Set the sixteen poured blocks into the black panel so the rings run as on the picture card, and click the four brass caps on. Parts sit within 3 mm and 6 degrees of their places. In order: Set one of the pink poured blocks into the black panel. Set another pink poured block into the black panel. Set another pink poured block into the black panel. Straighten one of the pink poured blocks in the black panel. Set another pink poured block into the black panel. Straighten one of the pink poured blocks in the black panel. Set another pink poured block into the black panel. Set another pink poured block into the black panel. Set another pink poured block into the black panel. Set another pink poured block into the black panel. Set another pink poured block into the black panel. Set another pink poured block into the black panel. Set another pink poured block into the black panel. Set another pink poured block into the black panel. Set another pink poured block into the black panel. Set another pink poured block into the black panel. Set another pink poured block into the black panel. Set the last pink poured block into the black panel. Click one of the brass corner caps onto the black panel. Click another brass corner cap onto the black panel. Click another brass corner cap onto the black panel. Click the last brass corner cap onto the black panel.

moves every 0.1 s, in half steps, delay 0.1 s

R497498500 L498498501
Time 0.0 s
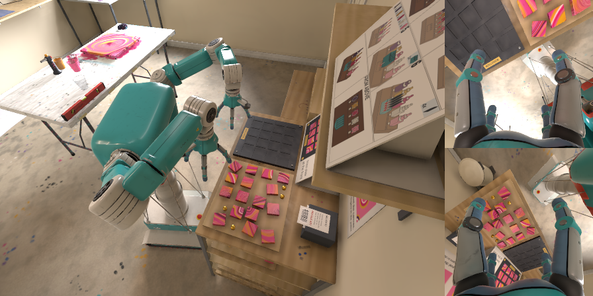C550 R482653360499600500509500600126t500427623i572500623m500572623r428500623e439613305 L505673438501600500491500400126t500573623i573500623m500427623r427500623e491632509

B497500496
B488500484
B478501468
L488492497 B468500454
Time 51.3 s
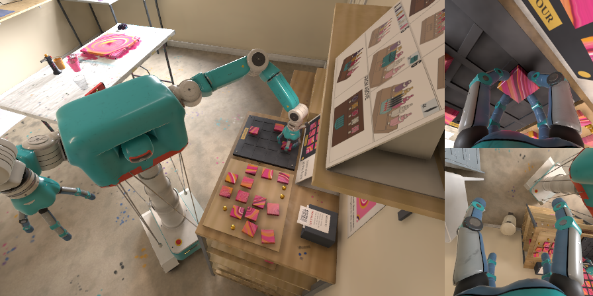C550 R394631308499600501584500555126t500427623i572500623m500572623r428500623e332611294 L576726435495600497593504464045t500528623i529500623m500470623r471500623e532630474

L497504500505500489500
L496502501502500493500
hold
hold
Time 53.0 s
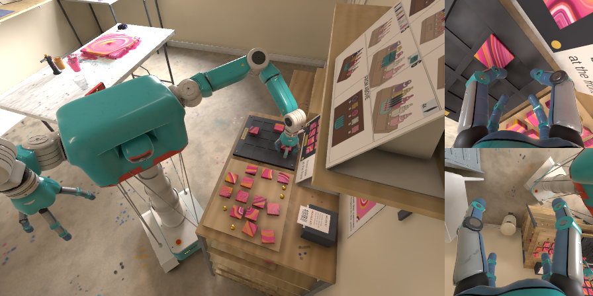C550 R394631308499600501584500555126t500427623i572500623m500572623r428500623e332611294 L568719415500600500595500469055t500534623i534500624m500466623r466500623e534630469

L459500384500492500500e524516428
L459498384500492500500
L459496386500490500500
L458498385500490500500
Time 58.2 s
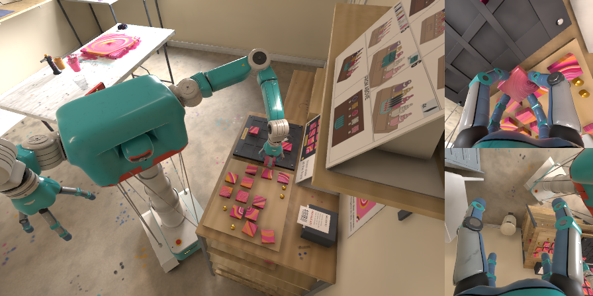C550 R394631307499600501584500555126t500427623i572500623m500572623r428500623e332611294 L549718415497600498596503472045t500529623i529500623m500470623r471500623e532626474

L507496638498508501500
L507498638500506503500
L507502634501506502500e447470553
L506506622501506502500e455480543
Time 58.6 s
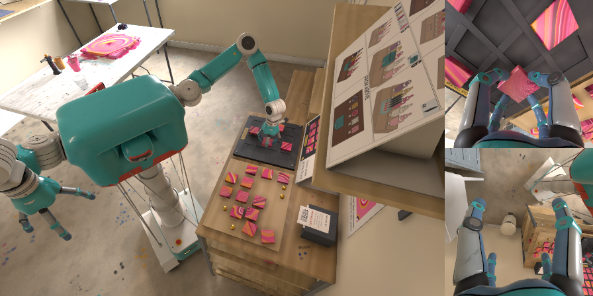C550 R394631308499600501584500555126t500427623i572500623m500572623r428500623e332611294 L550719441495600498595504468045t500529623i529500623m500470623r471500623e522619486

L504510604500506503500
L504514576
L502514540500504500500
L502512516
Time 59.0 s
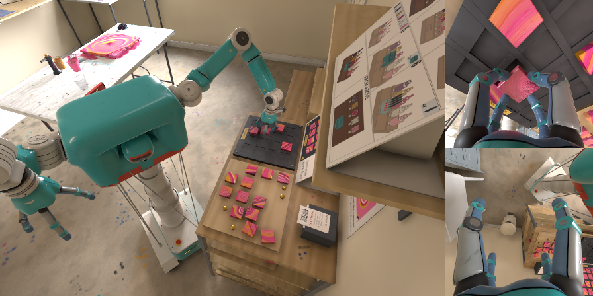C550 R394631308499600501584500555126t500427623i572500623m500572623r428500623e332611294 L552722462494600498593504464045t500529623i529500623m500470623r471500623e515616493

L499508506
L500504503
hold
hold
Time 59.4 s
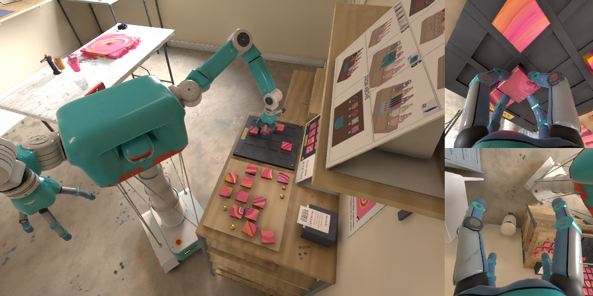C550 R394631308499600501584500555126t500427623i572500623m500572623r428500623e332611294 L552724462494600498593504464045t500529623i529500623m500470623r471500623e516616493

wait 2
Li486499495r513499495
hold
Li486499495r513499495
Li486499495r513499496
L499500498
L498502497i486499495r513499496
L498504497i486499495r514499496
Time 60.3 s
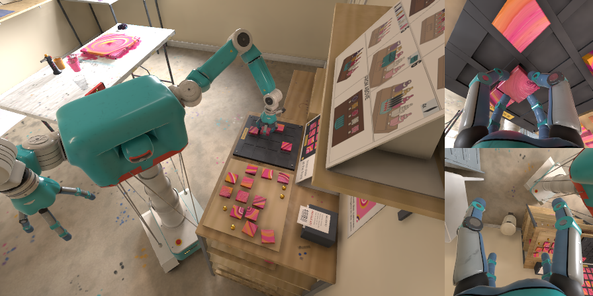C550 R394631308499600501584500555126t500427623i572500623m500572623r428500623e332611294 L552724462494600498593504464045t500529623i529500623m500470623r471500623e516616493

L499504496i486499495r514499495
L499504496i486499495r514499495
L499504498i486499495r514499495
L501504502i486499495r513499496
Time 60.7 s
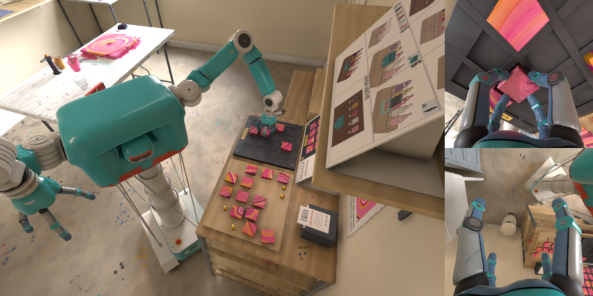C550 R394631308499600501584500555126t500427623i572500623m500572623r428500623e332611294 L551725461494600498593504464045t500529623i529500623m500470623r471500623e517617492

L502504503500498497500i486499495r513499496
L502504503501498494500i486499495r513499496
L497504500504500492500i486499496r514499496
L496502498504500492500i486499495r514499495
